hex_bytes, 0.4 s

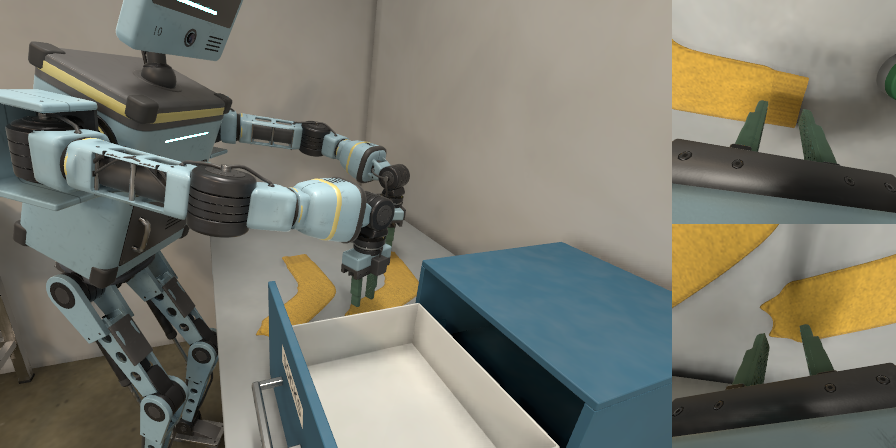R 86 443 679, -1 100 -1, 72 1 69, 37. L 182 446 998, -1 100 0, -17 0 99, 37. Base. Camera 500, 2 37 93, 100 -5 0

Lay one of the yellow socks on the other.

81B8839817FB7FD7E4A8F7D280E91F8018017BEA91800800800
